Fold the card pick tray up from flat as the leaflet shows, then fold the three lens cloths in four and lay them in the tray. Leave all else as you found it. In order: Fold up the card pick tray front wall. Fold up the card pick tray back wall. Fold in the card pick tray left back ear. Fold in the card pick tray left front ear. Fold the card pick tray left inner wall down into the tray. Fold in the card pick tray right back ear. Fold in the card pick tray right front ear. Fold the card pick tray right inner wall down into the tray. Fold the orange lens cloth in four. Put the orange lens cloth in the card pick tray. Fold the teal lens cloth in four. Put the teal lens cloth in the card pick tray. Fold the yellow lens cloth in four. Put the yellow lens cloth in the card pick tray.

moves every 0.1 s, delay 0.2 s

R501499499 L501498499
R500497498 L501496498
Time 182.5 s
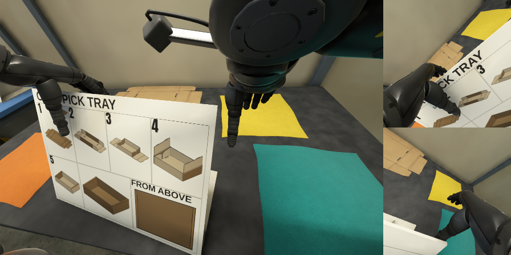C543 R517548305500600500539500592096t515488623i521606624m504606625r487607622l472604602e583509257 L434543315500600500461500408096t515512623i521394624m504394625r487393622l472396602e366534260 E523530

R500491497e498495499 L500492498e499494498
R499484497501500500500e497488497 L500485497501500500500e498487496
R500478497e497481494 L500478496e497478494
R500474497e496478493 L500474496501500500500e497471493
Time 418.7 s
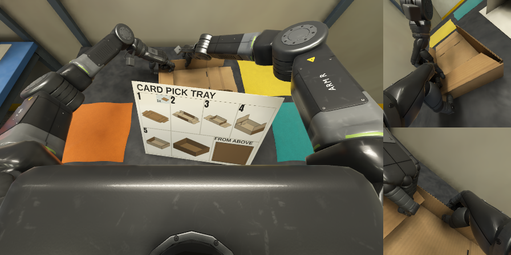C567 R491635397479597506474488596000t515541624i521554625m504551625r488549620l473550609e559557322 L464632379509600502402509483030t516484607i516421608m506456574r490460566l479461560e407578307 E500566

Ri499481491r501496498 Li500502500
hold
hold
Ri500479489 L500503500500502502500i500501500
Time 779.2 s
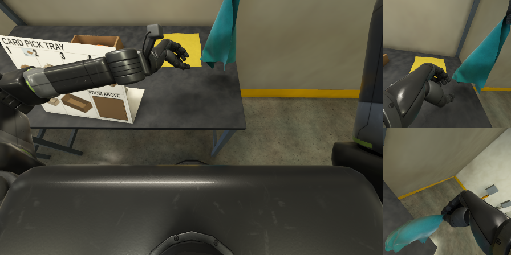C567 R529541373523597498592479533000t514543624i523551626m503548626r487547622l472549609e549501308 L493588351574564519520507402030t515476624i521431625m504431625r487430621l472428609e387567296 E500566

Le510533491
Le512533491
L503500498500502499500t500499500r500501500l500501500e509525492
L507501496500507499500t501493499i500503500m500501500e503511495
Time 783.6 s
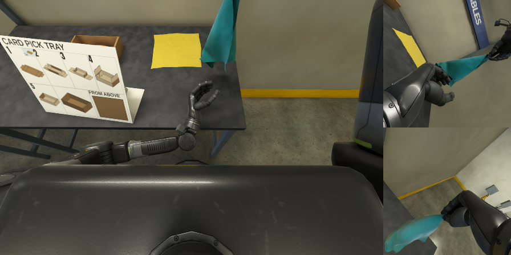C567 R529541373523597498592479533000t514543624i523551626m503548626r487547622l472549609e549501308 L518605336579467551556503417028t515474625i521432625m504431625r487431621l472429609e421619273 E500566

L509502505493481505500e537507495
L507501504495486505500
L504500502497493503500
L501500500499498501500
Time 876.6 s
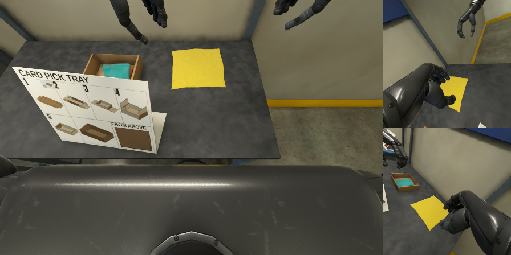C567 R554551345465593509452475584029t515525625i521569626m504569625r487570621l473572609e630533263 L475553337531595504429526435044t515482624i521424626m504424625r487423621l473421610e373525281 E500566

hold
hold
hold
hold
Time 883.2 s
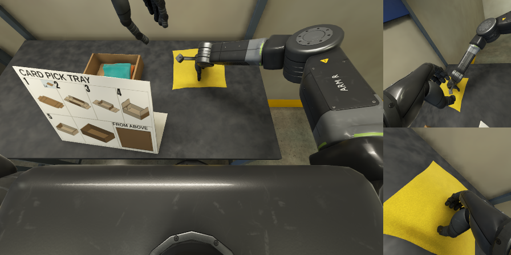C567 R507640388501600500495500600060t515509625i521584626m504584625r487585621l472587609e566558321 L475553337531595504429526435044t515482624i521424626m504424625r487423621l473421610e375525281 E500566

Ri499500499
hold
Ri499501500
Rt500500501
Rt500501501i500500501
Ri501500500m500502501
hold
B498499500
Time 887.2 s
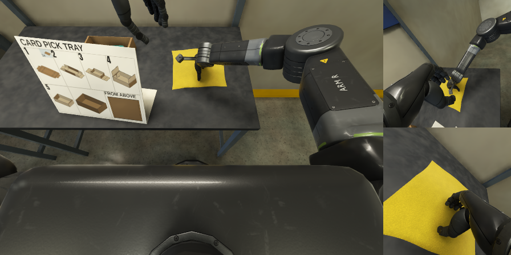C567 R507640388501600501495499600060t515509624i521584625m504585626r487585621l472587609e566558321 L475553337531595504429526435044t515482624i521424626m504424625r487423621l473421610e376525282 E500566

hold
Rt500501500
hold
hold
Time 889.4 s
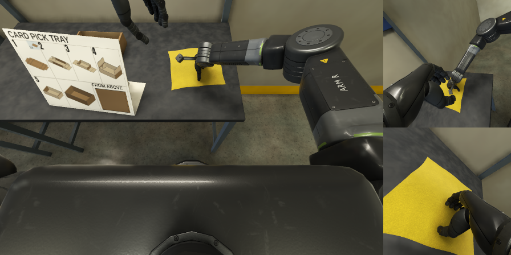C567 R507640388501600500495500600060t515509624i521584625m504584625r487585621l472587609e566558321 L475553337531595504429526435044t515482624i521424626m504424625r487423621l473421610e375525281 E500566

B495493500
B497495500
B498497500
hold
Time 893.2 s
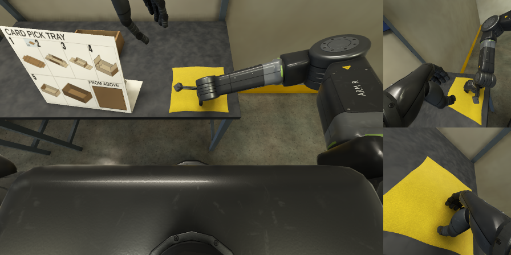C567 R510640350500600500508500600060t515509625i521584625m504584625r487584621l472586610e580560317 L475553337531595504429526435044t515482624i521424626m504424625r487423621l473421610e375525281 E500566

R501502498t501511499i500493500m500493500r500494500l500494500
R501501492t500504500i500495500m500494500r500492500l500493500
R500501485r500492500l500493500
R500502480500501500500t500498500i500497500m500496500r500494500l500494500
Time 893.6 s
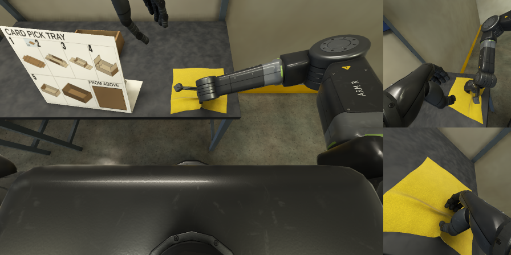C567 R510640350500600500508500600038t515523623i521575625m504578624r487577622l472578610e580560317 L475553337531595504429526435044t515482624i521424626m504424625r487423621l473421610e375525281 E500566

R501502479r500496500
R501501478t500496501r500497500l500497500
R501502479
R501502483r500498500l500498500
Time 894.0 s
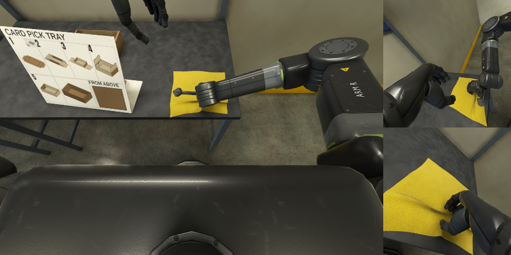C567 R510640344500600500509500600032t515524623i521571625m504572625r487569622l472570610e581562316 L475553337531595504429526435044t515482624i521424626m504424625r487423621l473421610e375525281 E500566

R501502488m500499501
R502502493
hold
Rm500499500r500499500l500499500
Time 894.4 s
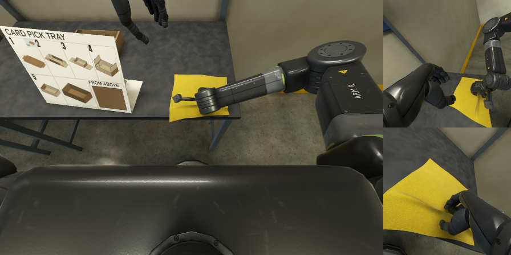C567 R510640338500600500509500600032t516524624i521571625m504571625r487566622l472568610e581563316 L475553337531595504429526435044t515482624i521424626m504424625r487423621l473421610e375525281 E500566

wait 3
Rt499496501i500502501m500502501r500504500l500504500
R501501498t499495501i500504501m500505501r500509500l500509500
Rt499494500i500506500m500506500r500511500l500511500
Rt500495500m500506500
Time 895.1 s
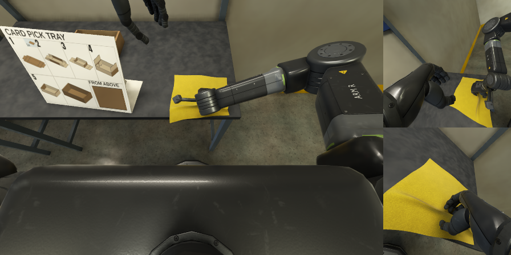C567 R510640338500600500509500600032t516523624i521571625m504570625r487566621l472568610e581563316 L475553337531595504429526435044t515482624i521424626m504424625r487423621l473421610e375525281 E500566

Rt500495500i500504500
Ri500503500m501503500
hold
Rt500493500i501506500m500506500r500504500l500504500
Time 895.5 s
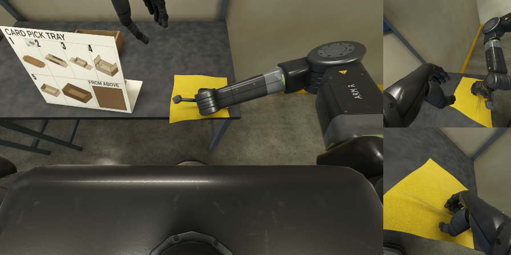C567 R510640337500600500509500600043t515518624i521576625m504576625r487576622l472579610e581563316 L475553337531595504429526435044t515482624i521424626m504424625r487423621l473421610e375525281 E500566

Rt500492500i501506500m500507500r500505500l500505500
Rt501492500i501506500
Rt501495500m500504500
Rt501492500i500507500m500507500r500505500l500505500
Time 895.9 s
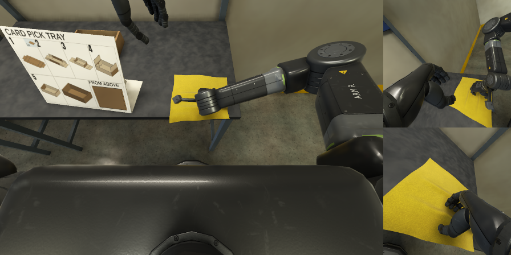C567 R510640337500600500509500600055t515512624i522582625m504582625r487580622l472583610e581563316 L475553337531595504429526435044t515482624i521424626m504424625r487423621l473421610e375525281 E500566

Rm500507501l500504500
Rt500494500i499505500
hold
Rt500498500m500504500l500501500
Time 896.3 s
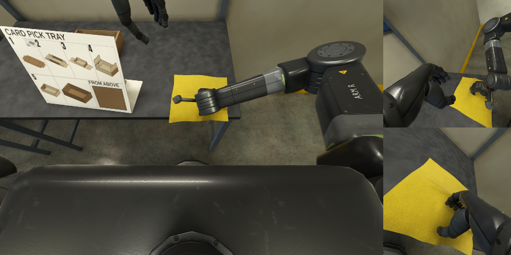C567 R510640337500600500509500600065t515507624i522587625m504587625r487585622l472588610e581563316 L475553337531595504429526435044t515482624i521424626m504424625r487423621l473421610e375525281 E500566

Rt500511500i500494500m500499500r500496500l500496500
R501502500t501521499i500489500m500495500
Rt501527498i500486500m500493500
Ri500489499m500492499r500496500l500497499
Rt500509499i500492500m500493500r500493500l500494499
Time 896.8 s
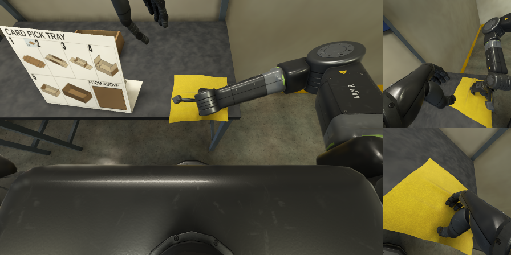C567 R509640337500600500509500600059t515511624i521584625m504587625r487583622l473584610e581563316 L475553337531595504429526435044t515482624i521424626m504424625r487423621l473421610e375525281 E500566

Rt499500500i500494500m500494500r500491500l500491500
R501501498t499497501m500495501r500492500l500492500
Rt500496501r500494500l500494500
Rm500498500r500496500l500496500
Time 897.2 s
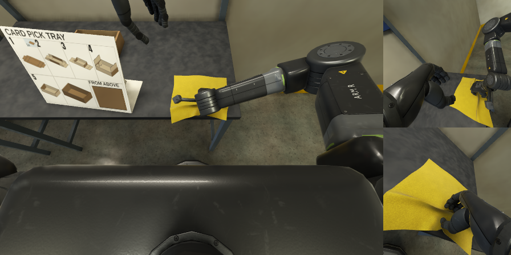C567 R510640338500600501509499600031t516529623i521574625m504577625r487576622l473577609e581563316 L475553337531595504429526435044t515482624i521424626m504424625r487423621l473421610e375525281 E500566

Rm500498500r500496500l500497500
Rt500498501
Rt500497501
Rl500499500
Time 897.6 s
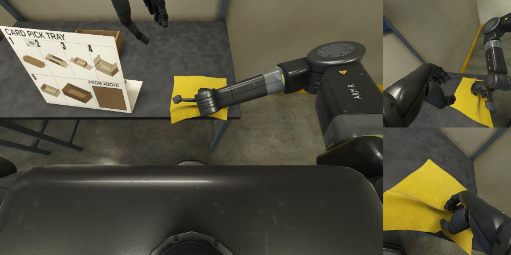C567 R510640338500600500509499600031t516527623i521572625m504574625r487569622l473571609e581563316 L475553337531595504429526435044t515482624i521424626m504424625r487423621l473421610e375525281 E500566

Rm500499500r500499500
Rl500499500
hold
R502501498501500500500l500499500
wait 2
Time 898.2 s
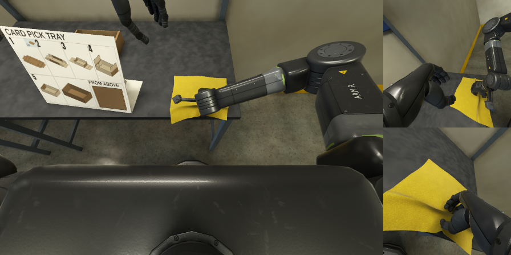C567 R510640338500600500509500600030t515527624i521572625m504572625r487567622l473569609e581563316 L475553337531595504429526435044t515482624i521424626m504424625r487423621l473421610e375525281 E500566

R501501499
hold
hold
R501494499 L502513506500495500500t500501500i500499500m500499500r500499500l500499500
R503486498501500500500 L504528513499490500500
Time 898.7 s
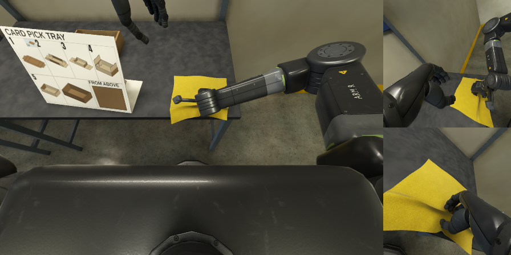C567 R510640337500600501509499600030t516527624i521571625m504572625r487567622l473568609e581564316 L475553337531595504429526435044t515482624i521424626m504424625r487423621l473421610e375525281 E500566

R509475496505498501500t499496500i500501500m500501500r500503500l500503500 L505538518499487500500
R517471492509497503500t500493500i500505500m500504500r500508500l500508500 L505538519499486500500
R524477488513496505500t500492500i500507500m500506500r500511500l500511500e531490488 L505538518499486501500
R527487484514495505500t500493500r500509500l500509500 L505538516499486501500t500502500i500499500m500499500r500499500l500499500
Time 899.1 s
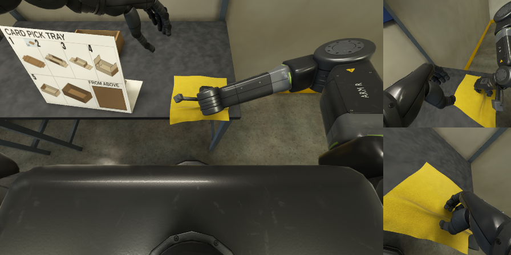C567 R512634336500600504508496600034t515523624i521572625m504572625r487568622l473570609e584561315 L476564342531595507438525426045t515483624i521423626m504423625r487422621l473421610e377526284 E500566

R528493482515495505500t500496500 L504543511500484500500
R528494481515495506500 L503548506501481499500e507524517
R527495481515495506500 L502551502501479499500e509531519
R526496481515495506500e536512469 L503549500502480498500e511535519
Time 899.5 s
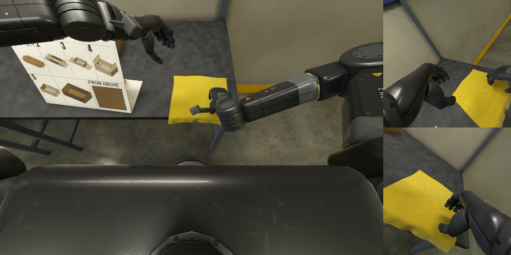C567 R521629332492597523503477597047t515515624i521578625m504578625r487578622l473580609e595559310 L477580348528595511454524415047t515485624i521422626m504422625r487422621l473420610e380530290 E500566

R521501482514496504500e530521469 L503544491504483498500e509538515
R517505483513498503500e525527469 L502538481507486498500e506538509
R514507483512499502500e519528470 L501534475509489499500
R512507482512499502500e517526469 L501534474509490499500
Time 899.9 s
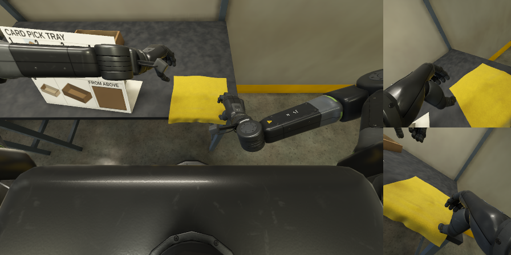C567 R530628326484590540499459591048t515515624i521578625m504578625r487579622l473581609e609564299 L478599347527594521476527407048t515485624i521422626m504422625r487422621l473420610e383543296 E500566

R512508483512499502500e515524469 L501534474509490499500
R512508484512499503500e513520471 L502533474509490498500
R508506489508499502500e509512480 L502532472509492499500
L502530470510494499500
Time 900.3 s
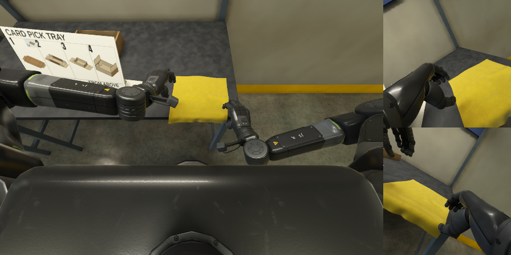C567 R534631320481582554499445584048t515515624i521578625m504578625r487579622l473581609e615574287 L478612338524590535490539408048t515485624i521422626m504422625r487422621l473420610e386558299 E500566

L501527469510496500500
L501527468510497500500
L501527469510497500500
R500499500 L501526471509497500500e511542482
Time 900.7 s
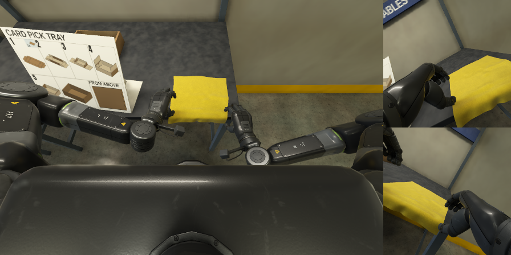C567 R536632318479579558500441581048t515515624i521578625m504578625r487579622l473581609e617578282 L479623327522585549497550414048t515485624i521422626m504422625r487422621l473420610e392575298 E500566

L501517480506498500500e506530484
L500507491
hold
hold
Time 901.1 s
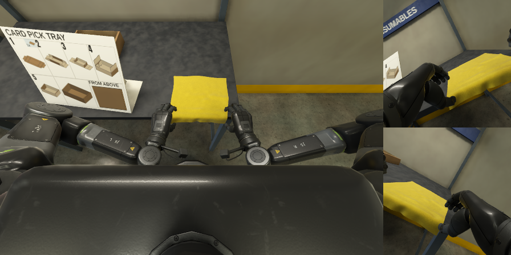C567 R536632318479579558500441581048t515515624i521578625m504578625r487579622l473581609e617578283 L479631318520579558500559419048t515485624i521422626m504422625r487422621l473420610e396590293 E500566

hold
hold
R499500501 L500499501
R498500501 L500500502
hold
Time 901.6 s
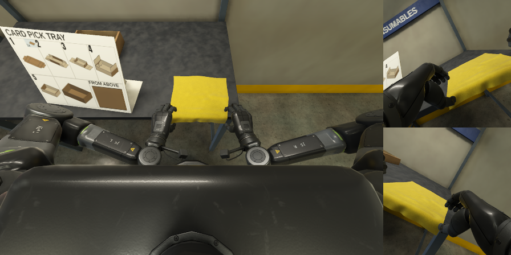C567 R536632318479579557500441581048t515515624i521578625m504578625r487579622l473581609e617578282 L479631318520579558500559419048t515485624i521422626m504422625r487422621l473420610e396590292 E500566

hold
hold
R501496521497500500500e505493497
R501492543494500500500
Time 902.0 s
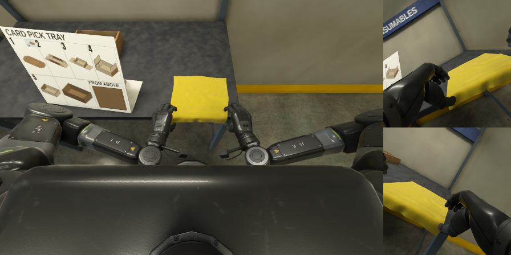C567 R535632319479579558500441581048t515515624i521578625m504578625r487579622l473581609e617578283 L479632319520579558500559419048t515485624i521422626m504422625r487422621l473420610e396590292 E500566

R502489558493500500500
R502490558492500500500
R502496557492500500500e496479517
R502503557492500501500e492482520
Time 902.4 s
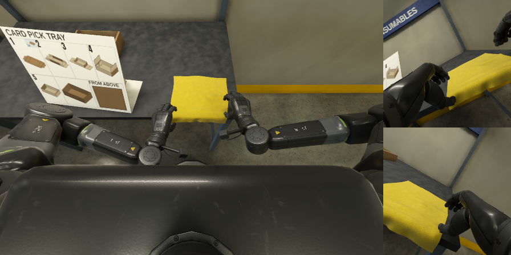C567 R536630334479583552499447585048t515515624i521578625m504578625r487579622l473581609e618573284 L479632319520579558500559419048t515485624i521422626m504422625r487422621l473420610e396590292 E500566

R502507557492500500500e488486522
R502508554493500500500e486490521
R501508539e489495515
R501509521498500500500
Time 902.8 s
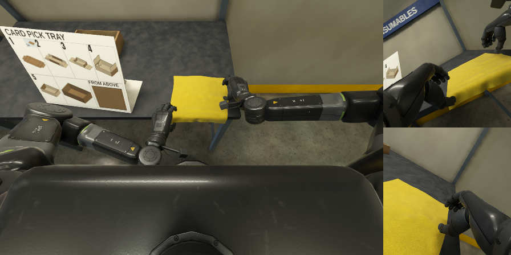C567 R537631355479588542499457590048t515515624i521578625m504578625r487579622l473581609e616566291 L479631319520579558500559419048t515485624i521422626m504422625r487422621l473420610e396590292 E500566

R500509510
R500509506
R499505504
R500502501
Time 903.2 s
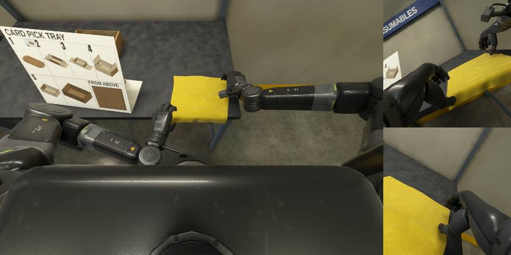C567 R537635364479590539499460592048t515515624i521578625m504578625r487579622l473581609e612565295 L479631319520579558500559419048t515485624i521422626m504422625r487422621l473420610e396590292 E500566

hold
hold
hold
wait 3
R500500500
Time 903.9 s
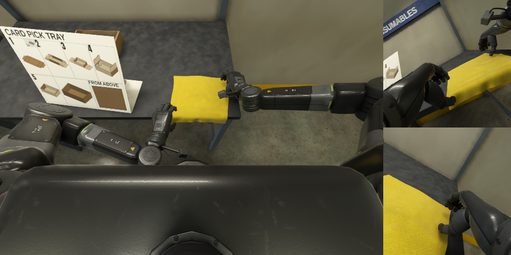C567 R537636365479590539499460592048t515515624i521578625m504578625r487579622l473581609e611566296 L479631319520579558500559419048t515485624i521422626m504422625r487422621l473420610e396590292 E500566

R500501500
R499501500
R499501499
R499501499
R499501501
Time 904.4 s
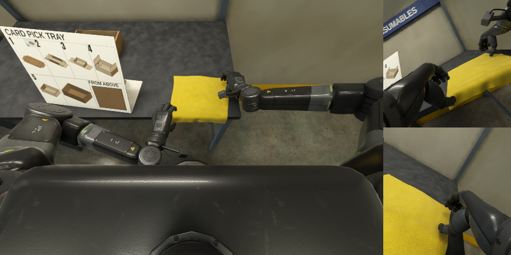C567 R537637365479589539499460591048t515515624i521578625m504578625r487579622l473581609e611567296 L479631319520579558500559419048t515485624i521422626m504422625r487422621l473420610e396590292 E500566

R499501503
R498501506
R498501509
R497501511
R497500511
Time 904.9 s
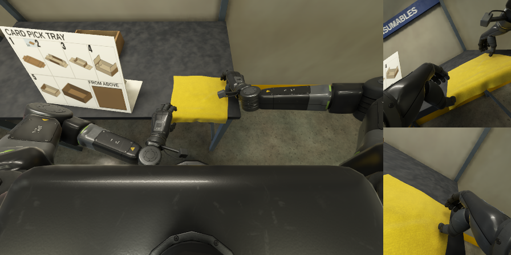C567 R537637366479590539499460592047t515516624i521578625m504578625r487579622l473581609e611567296 L479631319520579558500559419048t515485624i521422626m504422625r487422621l473420610e396590292 E500566

R497500510t499498501
R498500509
R498501506
R499501503t499498500
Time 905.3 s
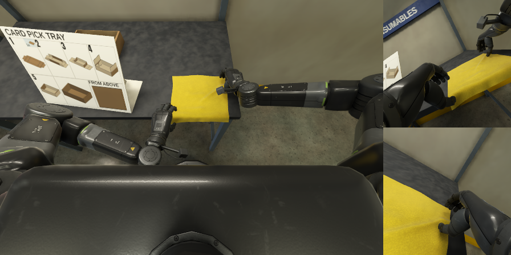C567 R536637370479590539499460592047t516516624i521578625m504578625r487579622l473581609e609567298 L479631319520579558500559419048t515485624i521422626m504422625r487422621l473420610e396590292 E500566

hold
Rt499497500
hold
R500500500501500500500
R500492499502500500500
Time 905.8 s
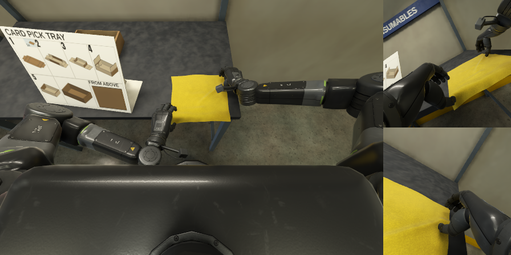C567 R536637372479590539499460592047t515516625i521578625m504578625r487579622l473581609e608567299 L479631319520579558500559419048t515485624i521422626m504422625r487422621l473420610e396590292 E500566

R501484495504501500500t498495500i500503500m500503500r500503500l500503500
R501482479506501500500t499495499i500504500m500504500r500504500l500504500e512498489
R501486459508500500500t500498499e516503482
R502491446509500500500t501500500e518508477
R502491443510500500500e517511475 Lt500502500i500497500m500498500r500497500l500497500
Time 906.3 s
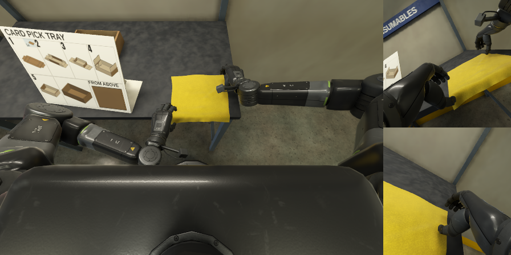C567 R536633369479588543500456590054t514511624i521581625m504580625r487581622l473583609e610566296 L479631318520579557500559419048t515485624i521422626m504422625r487422621l473420610e396590292 E500566

R502492442510500500500e514513476 L499502497503500500500t500506500i500494500m500494500r500494500l500493500
R501493443510500500500e512514477 L498505496506500499500l500495500e499510491
R501498445510500500500e508517479 L498507495508500499500l500497500e499514487
R500504447510500500500e504521481 L498508495508500500500e498514485
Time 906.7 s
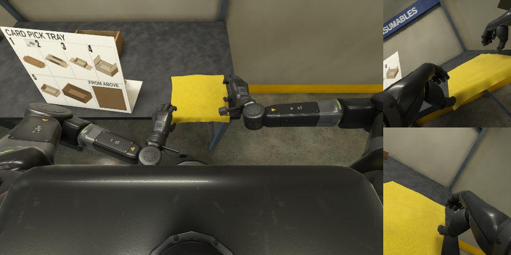C567 R537629349479582554500445584056t515511624i521582625m504582625r487582622l473585609e617570288 L479632319520579558500560420052t514487624i521419626m504420625r487419621l472416610e396590292 E500566

R501509447510499500500e501523482 L498511496507500500500e499515484
R500512449510499500500e498525483 L498516498506500500500e498515482
R501518460510500500500e494526488 L498518499505500500500e500513485
R500525473509500500500e490526493 L498519499505500500500e503511491
